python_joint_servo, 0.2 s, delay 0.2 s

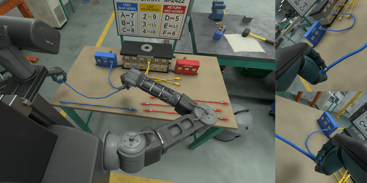R joints 64 66 -66 130 58 -66 35, 475 -186 962, 5 -5 -100, 87 49 2, 11, tips 15 30 125, 24 55 125, 6 58 126, -10 42 56. L joints 78 72 -80 119 75 -53 12, 517 250 963, 6 4 -100, -80 60 -2, 11, tips 15 -30 125, 24 -55 125, 7 -57 126, -10 -42 57. Torso joints 305. Base. Camera -53 -271 1652, 58 1 -82, 2 -100 0
right.servo_j([1.110, 1.152, -1.149, 2.272, 1.005, -1.156, 0.604])
right.gripper.move(0.011)
right.move_thumb(0.015, 0.030, 0.125)
right.move_index(0.024, 0.055, 0.125)
right.move_middle(0.006, 0.058, 0.126)
right.move_ring(-0.010, 0.042, 0.056)
left.servo_j([1.353, 1.265, -1.394, 2.074, 1.308, -0.927, 0.206])
left.gripper.move(0.011)
left.move_thumb(0.015, -0.030, 0.125)
left.move_index(0.024, -0.055, 0.125)
left.move_middle(0.007, -0.057, 0.126)
left.move_ring(-0.010, -0.042, 0.057)
torso.move(0.305)
base.move(0.000, 0.000, 0.000)

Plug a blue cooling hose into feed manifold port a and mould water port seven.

right.servo_j([1.146, 1.042, -1.159, 2.093, 1.298, -1.042, 0.067])
right.gripper.move(0.000)
right.move_thumb(0.016, 0.049, 0.120)
right.move_index(0.023, 0.048, 0.122)
right.move_middle(0.006, 0.048, 0.122)
left.servo_j([1.338, 1.166, -1.359, 1.911, 1.631, -0.943, -0.342])
left.gripper.move(0.000)
left.move_thumb(0.016, -0.047, 0.120)
left.move_index(0.022, -0.048, 0.123)
left.move_middle(0.006, -0.048, 0.122)
left.move_ring(-0.010, -0.042, 0.056)
